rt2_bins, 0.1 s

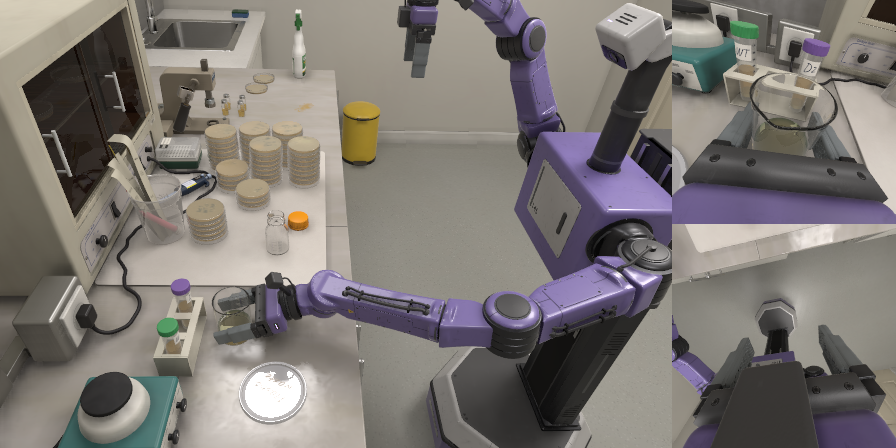R 460 -168 1309, 0 0 -100, 0 -100 0, 94. L 855 247 939, 96 9 -26, 9 -100 0, 73. Camera 677 847 1655, -5 -78 -62, -100 3 3

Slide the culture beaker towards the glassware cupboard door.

0 128 128 128 128 128 128 0 126 128 130 128 128 138 85
